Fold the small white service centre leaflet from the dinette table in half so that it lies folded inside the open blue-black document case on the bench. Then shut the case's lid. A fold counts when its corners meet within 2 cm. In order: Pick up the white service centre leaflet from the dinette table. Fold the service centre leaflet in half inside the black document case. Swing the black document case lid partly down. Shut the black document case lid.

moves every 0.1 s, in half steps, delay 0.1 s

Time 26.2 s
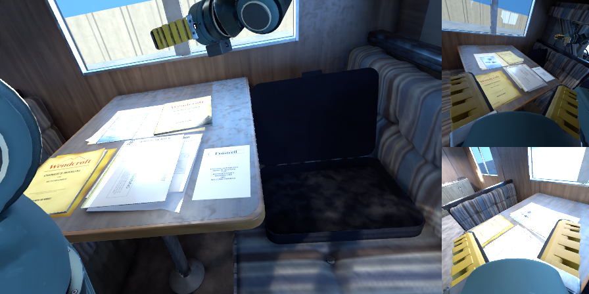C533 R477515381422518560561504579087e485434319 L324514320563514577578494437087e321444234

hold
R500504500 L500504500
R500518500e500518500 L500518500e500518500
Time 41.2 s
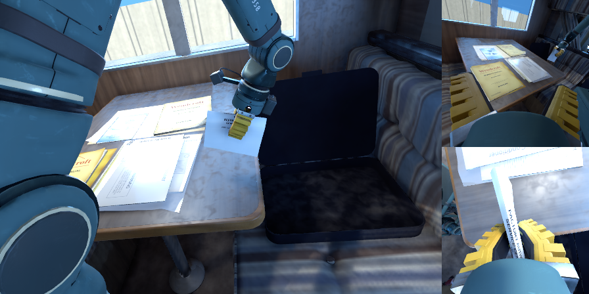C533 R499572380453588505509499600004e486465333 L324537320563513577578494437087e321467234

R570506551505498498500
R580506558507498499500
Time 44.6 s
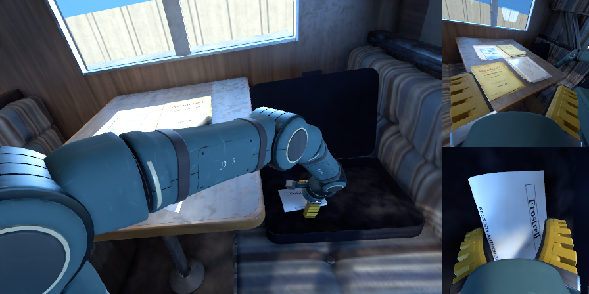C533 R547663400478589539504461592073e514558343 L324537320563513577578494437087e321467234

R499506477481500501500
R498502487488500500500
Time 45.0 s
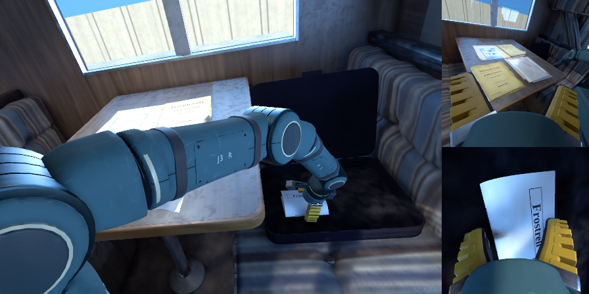C533 R546664397477592531505469595074e512557345 L324537320563513577578494437087e321467234

hold
hold
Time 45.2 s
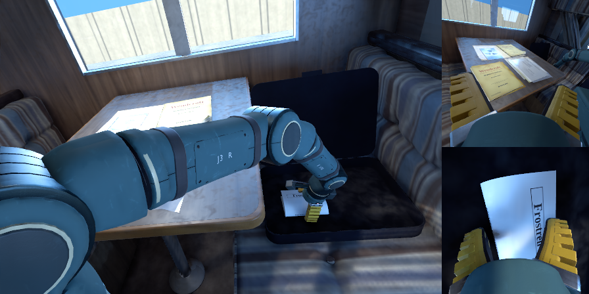C533 R546664397477592531505469595074e512557345 L324537320563513577578494437087e321467234

hold
hold
R499486490495500502500
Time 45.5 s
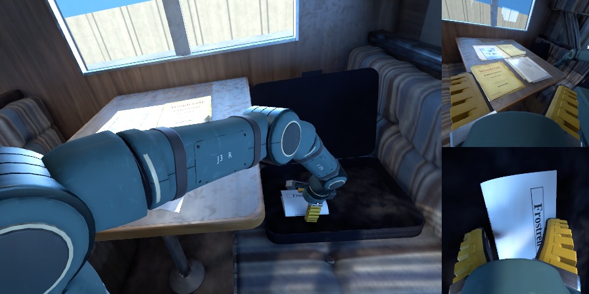C533 R546664397477592531505469595074e512558345 L324537320563513577578494437087e321467234

R496472479491500504500
R493462471489500503500
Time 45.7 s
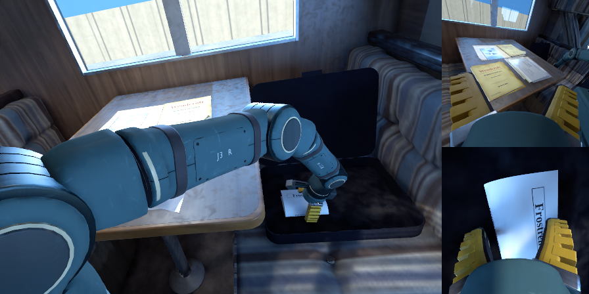C533 R546661395476593528505472596074e513553346 L324537320563513577578494437087e321467234

R490462465486498504500
R491470467488498505500
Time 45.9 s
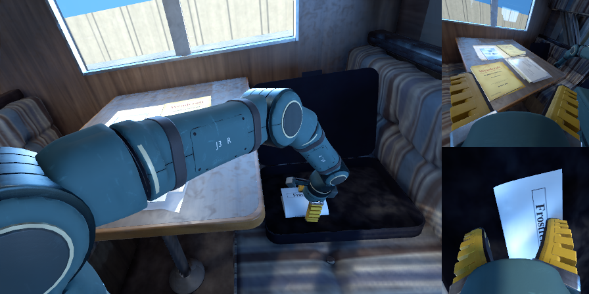C533 R545658392476594525505475597074e513550347 L324537320563513577578494437087e321467234

R493478471491498504500
R496490482
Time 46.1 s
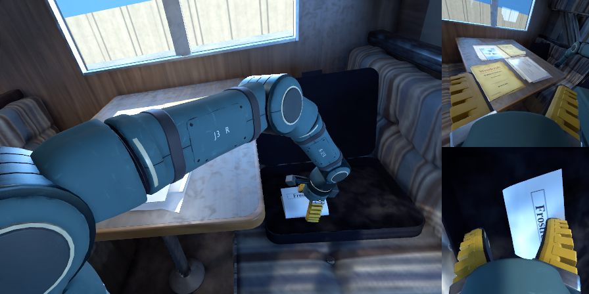C533 R544655388474594521505479598074e514544347 L324537320563513577578494437087e321467234

hold
hold
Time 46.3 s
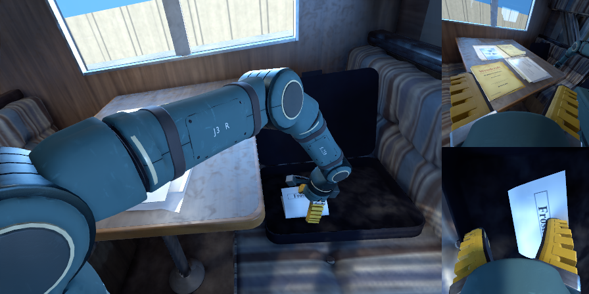C533 R544654387473594520504481598074e514542348 L324537320563513577578494437087e321467234

R500500500500500500460
R500500500500500500460
R499500502500500500460
hold
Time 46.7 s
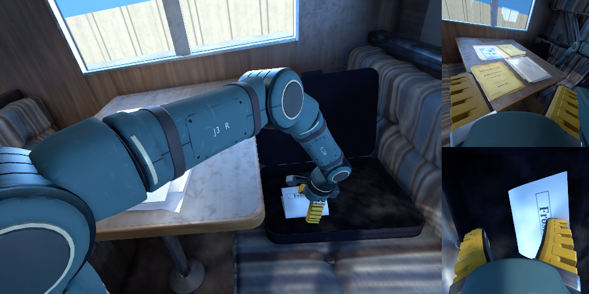C533 R544654387473594520504481598074e514542348 L324537320563513577578494437087e321467234

R500500500
R501500498500500500460
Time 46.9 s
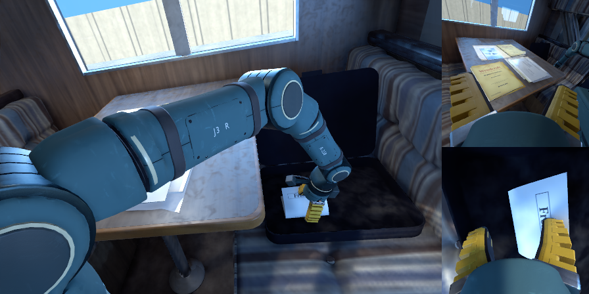C533 R544654387473594520504481598059e514542348 L324537320563514577578494437087e321467234

R500500500500500500464
hold
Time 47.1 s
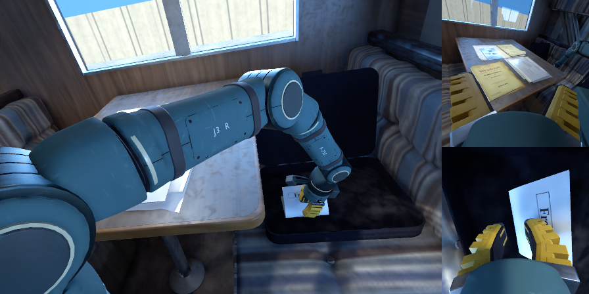C533 R544654387473594520504481598021e514542348 L324537320563513577578494437087e321467234

hold
hold
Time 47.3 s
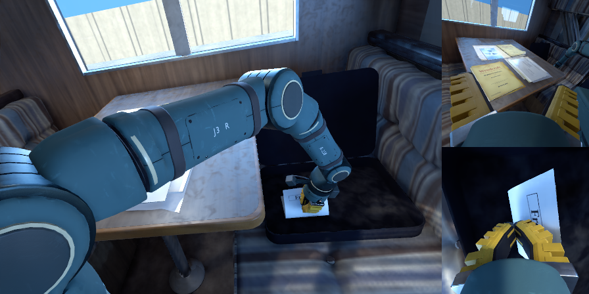C533 R544654387473594520504481598000e514542348 L324537320563513577578494437087e321467234

hold
hold
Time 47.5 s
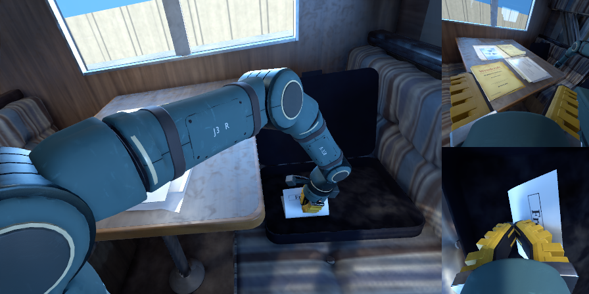C533 R544654387473594520504481598000e514542348 L324537320563513577578494437087e321467234

hold
hold
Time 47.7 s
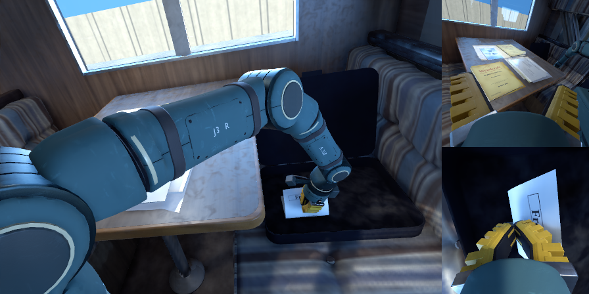C533 R544654387473594520504481598000e514542348 L324537320563513577578494437087e321467234

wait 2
R497504505506500501500
R494508510515500502500
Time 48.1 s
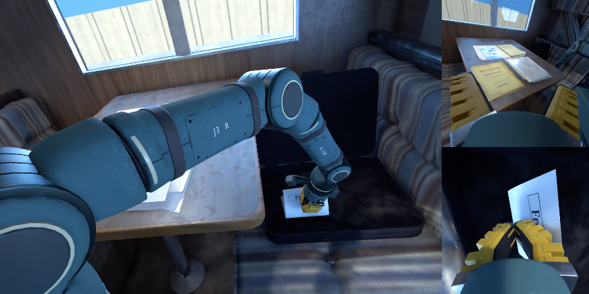C533 R544654387473594520504481598000e514542348 L324537320563513577578494437087e321467234

R492512514521500503500
R490514517526500503500
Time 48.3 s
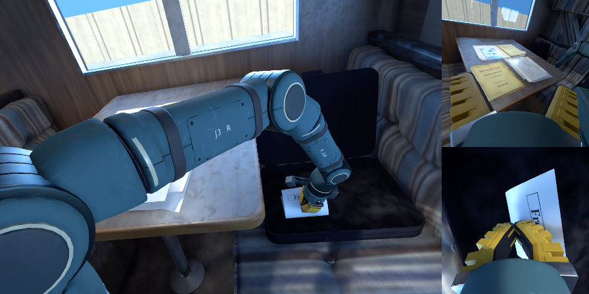C533 R543655389473592526504474596000e516543345 L324537320563513577578494437087e321467234

R490516517526498503500
R494520515525498500500
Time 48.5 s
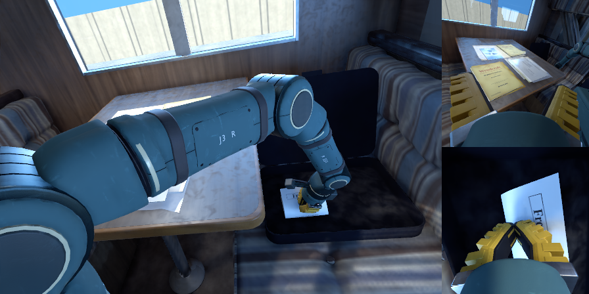C533 R542657390471589535505465594000e518545342 L324537320563513577578494437087e321467234

R498526512523500499500
R500532512519502499500
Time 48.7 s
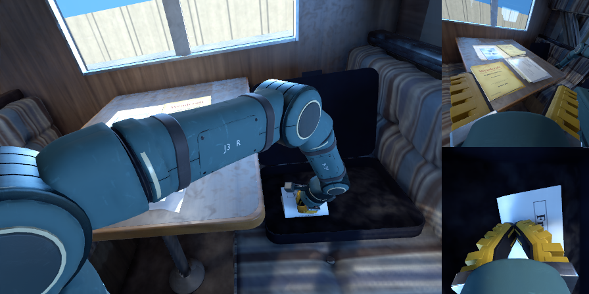C533 R541659392471586542504457590000e520549339 L324537320563513577578494437087e321467234

R501534507512500500500
R501532503
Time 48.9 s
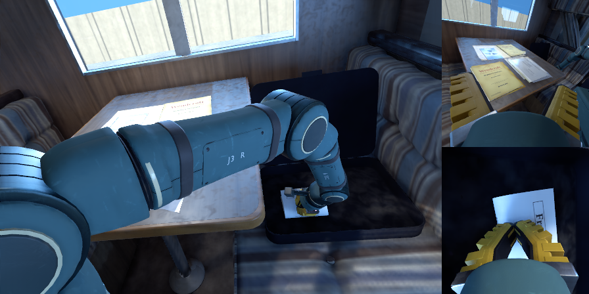C533 R541663393471583547504452587000e520554337 L324537320563514577578494437087e321467234

R500520500503500499500
R499508497
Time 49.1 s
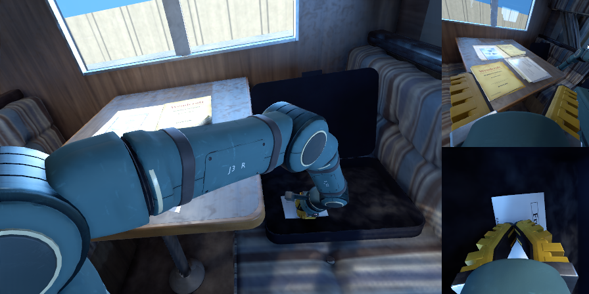C533 R542665393471583548504450587000e520556337 L324537320563514577578494437087e321467234

R498492495
R500472491
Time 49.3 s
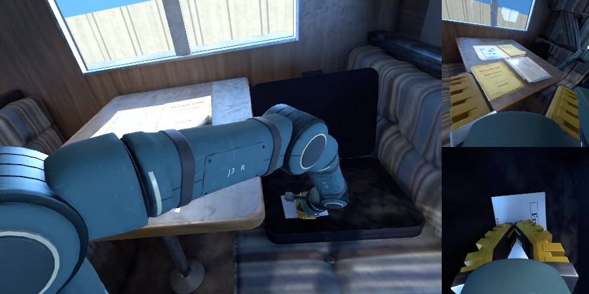C533 R542665393472582549504450586000e520556336 L324537320563513577578494437087e321467234

R516452488501502498500
R535450487500504496500
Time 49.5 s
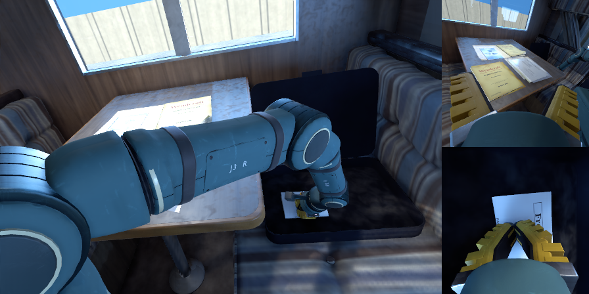C533 R542661392472582549504450586000e523549336 L324537320563513577578494437087e321467234

R550476493499504493500
R554508503498504492500
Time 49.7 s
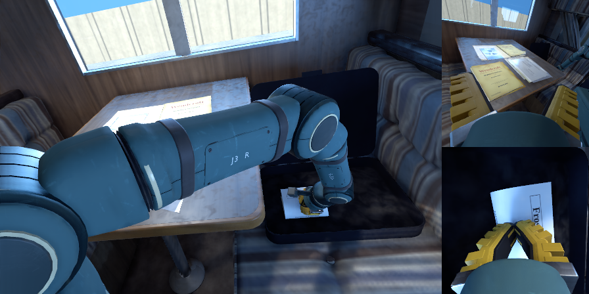C533 R546656391475583550504450586000e524546335 L324537320563513577578494437087e321467234

R537532507
R515542511 L500500500
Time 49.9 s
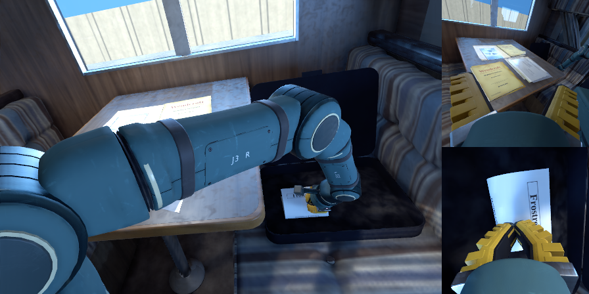C533 R552658391478584549504450587000e522552335 L324537320563514577578494437087e321467234

R500542509
R500534504501502498500
